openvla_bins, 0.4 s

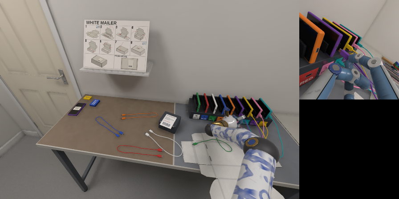R 592 115 864, 92 -25 31, 40 58 -71, 13, tips 0 29 101, 7 3 144, -7 3 144. Base. Camera 721, 0 -80 -60

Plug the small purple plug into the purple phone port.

132 123 136 126 128 126 0 128 128 128 128 128 128 128 128 128 128 128 128
